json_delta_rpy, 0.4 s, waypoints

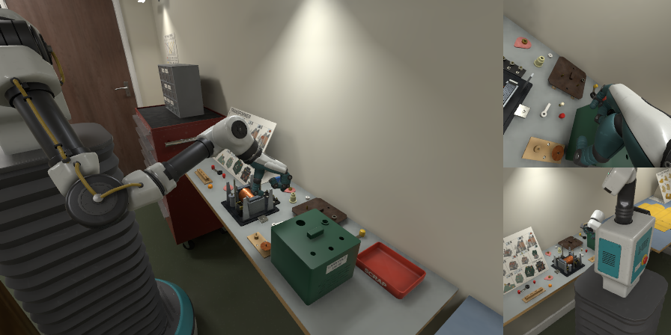R 442 -460 962, -5 -13 -99, 93 -38 0, 33, tips 15 14 109, 15 80 110, 6 44 74, -10 40 66, -21 39 59. Base. Camera 30 -859 1333, 58 68 -44, 76 -65 -3

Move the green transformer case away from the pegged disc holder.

{"arm": {"position": {"x": -0.2, "y": 0.5, "z": 0.3}, "rotation": {"roll": -0.1, "pitch": 0.0, "yaw": 0.0}, "thumb": {"thumb_x": -0.1, "thumb_y": -0.2, "thumb_z": 0.0}, "index": {"index_x": 0.5, "index_y": 0.1, "index_z": -0.4}, "middle": {"middle_x": 0.0, "middle_y": 0.0, "middle_z": 0.1}, "ring": {"ring_x": -0.1, "ring_y": 0.2, "ring_z": -0.3}, "little": {"little_x": 0.3, "little_y": 0.1, "little_z": -0.4}}, "base": {"forward": -10.8, "left": -69.3, "turn_left": 0.0}}
